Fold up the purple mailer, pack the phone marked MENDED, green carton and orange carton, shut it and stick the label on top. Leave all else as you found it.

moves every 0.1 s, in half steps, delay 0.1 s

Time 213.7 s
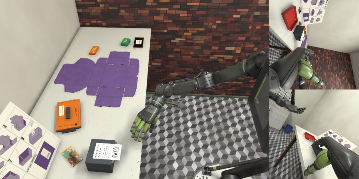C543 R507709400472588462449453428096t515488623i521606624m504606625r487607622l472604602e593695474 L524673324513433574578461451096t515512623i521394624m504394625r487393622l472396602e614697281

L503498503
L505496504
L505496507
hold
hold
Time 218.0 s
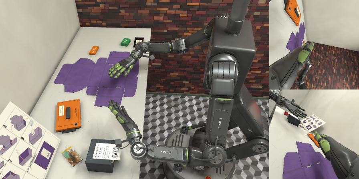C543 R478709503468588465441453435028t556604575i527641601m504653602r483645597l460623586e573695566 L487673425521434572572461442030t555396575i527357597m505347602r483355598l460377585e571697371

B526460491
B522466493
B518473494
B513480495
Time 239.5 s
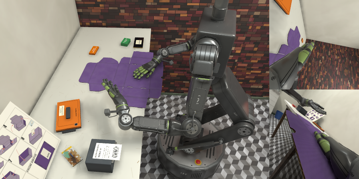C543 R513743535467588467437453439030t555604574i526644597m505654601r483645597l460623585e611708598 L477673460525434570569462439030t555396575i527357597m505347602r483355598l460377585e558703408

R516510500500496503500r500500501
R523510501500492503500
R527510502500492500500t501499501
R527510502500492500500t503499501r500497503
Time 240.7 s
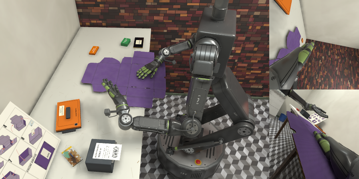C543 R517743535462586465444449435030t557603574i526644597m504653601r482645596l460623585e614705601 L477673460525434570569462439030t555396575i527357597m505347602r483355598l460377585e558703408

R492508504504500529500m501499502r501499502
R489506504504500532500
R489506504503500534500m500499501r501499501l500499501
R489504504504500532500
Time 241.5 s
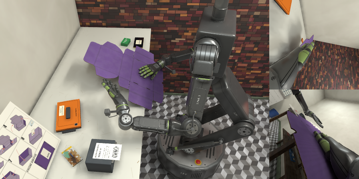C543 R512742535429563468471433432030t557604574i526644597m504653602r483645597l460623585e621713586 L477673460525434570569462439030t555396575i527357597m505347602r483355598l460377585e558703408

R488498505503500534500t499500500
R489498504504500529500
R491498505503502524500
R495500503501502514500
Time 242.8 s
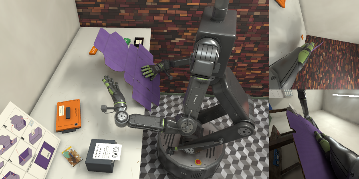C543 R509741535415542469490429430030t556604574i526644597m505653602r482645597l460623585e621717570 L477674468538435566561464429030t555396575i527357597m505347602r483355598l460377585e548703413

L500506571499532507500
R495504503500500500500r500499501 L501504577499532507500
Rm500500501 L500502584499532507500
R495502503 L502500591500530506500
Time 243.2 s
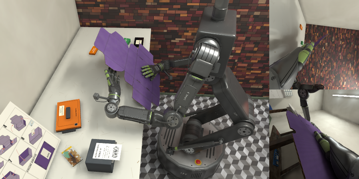C543 R509741535415542469490429430030t556604574i526644597m504654601r483646597l460623585e621717570 L478676481555438556546467418030t555396575i527357597m505347602r483355598l460377585e538703421

Rr500499502l500500501 L504498595500528506500
Rm499500500 L505496588500526506500
Rr500498502 L504494574502520504500
Ri501500500m500499501r500499501l501498502 L502496544502512501500
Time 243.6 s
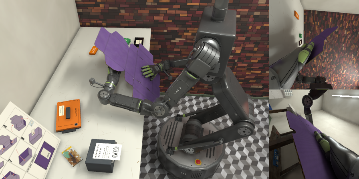C543 R509741535415542469491429430030t555604574i526644597m504654601r482646597l460624584e621717570 L479676500568440541528470409030t555396575i527357597m505347602r483355598l460377585e526700436

Rr500499501l501497503 L501498514
Rr500498502
Rm500499500l500499500
Rm500500499
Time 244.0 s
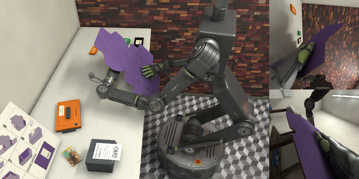C543 R509741535415542469491429430029t556604574i527644597m504653603r482645597l460622586e621717570 L480675506571440537523471407030t555396575i527357597m505347602r483355598l460377585e523699441

Rm500501498l500500499
Rm500501498l500501500 L499500502
Rm500501497l500501499 L496502502
Rt499499501m500501497l500500501
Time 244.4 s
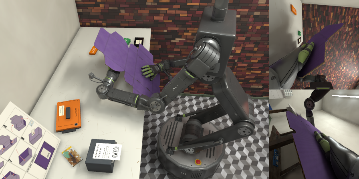C543 R509741535415542469491429430029t555604574i527644597m504653603r482645597l460623585e621717570 L479676506571440537524471407030t555396575i527357597m505347602r483355598l460377585e523699441

R495502503m500501497 L497500500
Rt500499501m500501496
Rm499502495
R497504503500502497500t503499500m499504493
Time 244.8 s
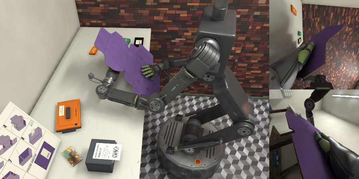C543 R509741535415542469491429430030t554604575i527644597m504654600r483645597l460623585e621717570 L479676505571440537524471407030t555396575i527357597m505347602r483355598l460377585e523699441

R497506503499502489500m500500501
R499506502498502480500m500498504r498498502l499499500
R499506502499502473500
R499508502499502467500t502500500i499499501 Lt499499500
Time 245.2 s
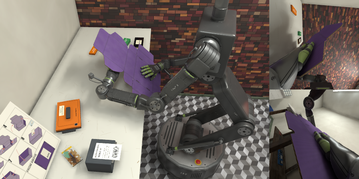C543 R510742535419550469483429431031t555603575i527644596m504655600r483646596l461624584e622717573 L479676505571440537524471407030t555396575i527356597m505346602r483355598l460377585e523699441

R500508503497502466500t502500499 Lt500499500m500499498
R500508503498502465500t500501499r498497504 Lr500500499
R500510503497502463500t498501499m500498503 Lt501500500r500501501l500501501
R503512503498504462500t498501500m500497504l498499502 Lt499500500m499502502
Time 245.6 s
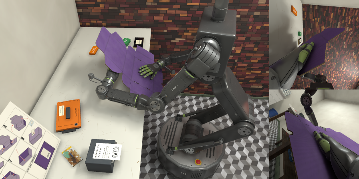C543 R512742535432565467469433432031t557603574i527644596m504655599r483648594l461625582e621713584 L479676505571440538524470408030t555396574i527356596m505345600r482353595l460375583e523699441

R504512501499502460500r498494507l498497503 Lr500502503
R507514501498502459500i499498502m500495505r498493508l498497504 Lt497499500m500501502r500503503l500503504
R509516502498502459500r498492509l499495506 Lt501500500
R510516503499502460500t501500500i499498502r498493508l499496505 Lt500499500r500502502l501504505
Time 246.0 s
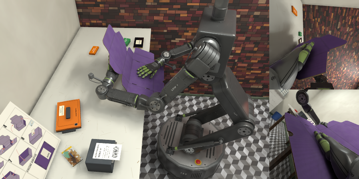C543 R514743535451580465452442435030t556604574i527644596m504655600r482647595l460625582e614706600 L479676506571441538524470408029t554396574i527356596m504346602r482356598l459375582e523699441

R509514505501500462500i499498503m501496505r498493508l499495506 Lt503501500r500499500
R507516504501500467500m501496505r498493508l499495506 Lt501500500r500499499
Rt498500501l499495506 Lt501501500l501505505
R502518504t499500501r498494506l499495505 Lt499500500r500499498
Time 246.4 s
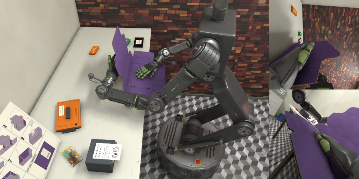C543 R516743535464586464443449435029t556604574i527643597m505653602r483645597l460623585e612704602 L479676505571440538524470408030t557396574i527356596m505346602r482356598l460376584e523699441

Ri500499501l499497503 Lr500498497
Rm500497503l499497503 Lr500497497l501504504
Rr498494505l499496503
Rt500499500 L502502501499502502500r500497497
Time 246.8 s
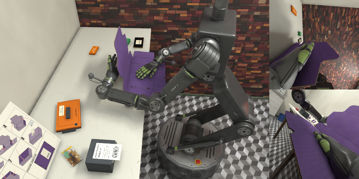C543 R516743535465587465442450435029t556604574i527643598m505653602r483644598l460622586e611704603 L479676505571440537524471407030t556396574i527356596m505346602r482356599l461379587e523699441

R502516504i499500500r498495505 L504522501496504517500r500498497
Rt499500500l499496504 L510542501493506533500
Rt502499500m500498502l499496504 L518554500492510543500l498501501
R503516503t503499500i500500499 L527556499494510547500r500499498
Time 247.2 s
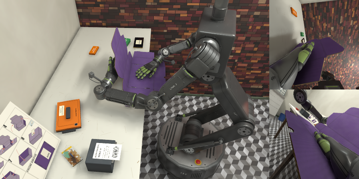C543 R516743535466587465442451435029t554604574i526643598m505652603r483643599l460621587e611704603 L481683505581455537526472408030t556396574i527356596m505346602r483356599l463381588e520697442

R502516504500502494500m499499502r497495505 L541550498497506550500l497500500
R503514503t503499500l499497503 L554542495503504552500l498500500
Rt503499500i501501500m499499501r497496504 L562540492507502550500m500499498l498499499
Rm499498502l499498503 L562538492507504550500t499499500r498498498l500497497
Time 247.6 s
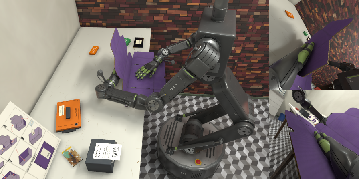C543 R516743535467587465441451435029t556603574i526643597m505652604r482643600l460620587e611704603 L490695504594489534532484407030t556396574i527356596m505346602r484356599l460380588e521697440

Rr498497503l499498502 L550538493503510549500m499501500r498498497
Rt500501500m499500500l499499501 L536540494496514549500i500501501e506498477
Rm499500499l499500500 L528542495493514549500t500500501r498499497
Rt498501500r498498503 L525540495492512550500t501501500i499502502r499498497
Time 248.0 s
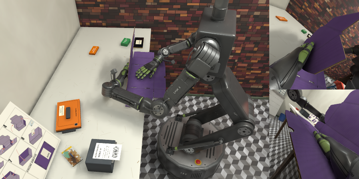C543 R516743535467588465441452435030t559603574i527644597m504652603r482643599l460621587e611704603 L500705503593525527529496404030t555396574i527356595m505346600r483356599l460377585e527700433

Rm500500499r498498502l499501500 L523540498490506549500i499502503m500500501r499498496
Rt497501501m500500501r499498502 L521540500487500549500r499498496
Rt498500501m500501500r499498502l499499501 L520538501487496549500t498499500m499502503r499498495
R500512503500500497500t500500501l500497503 L519538503487496549500t500499500r500497494
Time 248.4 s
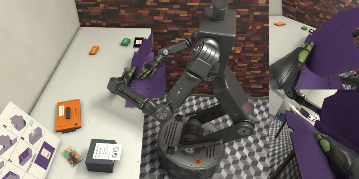C543 R517743535467588465441452435030t556604574i527644597m504653602r482644598l460622586e611704603 L504715502577560521527500404032t557397574i528355595m505345600r482356599l460377585e531701427

Rl500500499 L514536502487496549500t498499500r500496494
Rt499500500r499499501l500501498 L512532502489496548500t501500500i498502503m499503503r501500501
Rm501500500l500502497 L510528503490496543500t499500500r501502504
Rt499500500l500502496 L509526502490496536500i498504505m499503504
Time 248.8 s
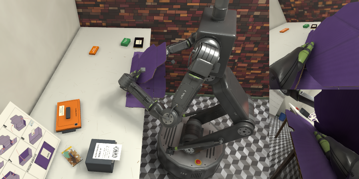C543 R516743535468588466440453435029t554604574i527644597m504654602r481644599l460621588e611704603 L506724502544588519530505405031t556396574i527354594m505345600r482354596l460377585e539702418

Rr501500500l499502496 L507520501492498519500
Rt501500500l499502496 Li499506506m499503504
Rl499502496 L504512501494502498500t499500502m499502503
Rt501499501r500500499l499502496 Lt499501503m499502502
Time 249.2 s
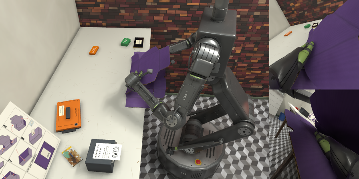C543 R516743535468588465440453435029t555604574i527644597m505654602r482644598l461622587e610704603 L506725502535592519531508405031t555395573i527354593m505346601r482355598l460377585e542702416

Rt501499501l499501496
Rl499501496 Li499507508m499502503
Rr501499502l499501497 Lm499503503
Rl500500501 L503508500492502494500t500502503i499508509
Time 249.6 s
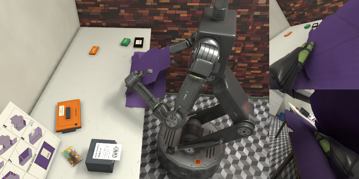C543 R516743535468588465440453435030t556604574i527644597m505654602r482645597l460623584e611704602 L506725502535591520531509405031t555395573i527354593m504346601r482355598l460377585e542702416

Rl500501501 L500500500494502479500m499502502
Rr500500501l501499503 L497490500498502465500i499506508m500504504
Rl501499501 L496480499502502454500i499507508
Ri499497503m499501499r501500500 L493472499503502450500i499507508
